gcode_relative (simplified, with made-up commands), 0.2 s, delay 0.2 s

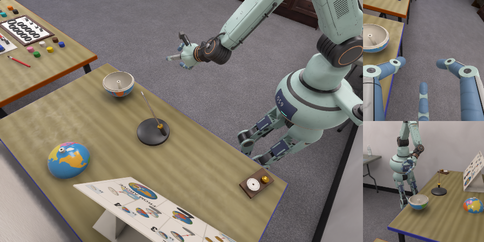R 545 -236 206, 35 -75 -56, -93 -31 -17, 63, tips 0 -47 147, 31 18 147, -31 18 147. Base. Camera 754 520 741, -20 -59 -78, -97 25 6

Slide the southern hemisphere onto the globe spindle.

G91 G1 X43.4 Y-13.4 Z-10.2 A0.3 B-0.3 C5.0 S44.1
M100 (thumb) 0.0 1.7 0.1
M100 (index) -1.9 -1.0 0.0
M100 (middle) 1.9 -1.0 0.0
